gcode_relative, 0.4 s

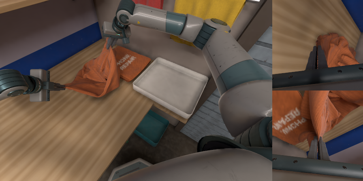R 770 -94 1011, 49 31 -81, -3 94 34, 4. L 635 206 915, 55 -20 -81, 76 -26 59, 4. Base. Head -20 52. Camera 127 -26 1405, 57 -21 -79, -34 -94 0

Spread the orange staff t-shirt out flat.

T1 G91 G1 X-19.3 Y14.5 Z-0.2 A-0.9 B2.1 C-10.9 S0.9
T2 G91 G1 X-47.2 Y40.2 Z0.3 A-3.3 B5.2 C7.3 S1.4
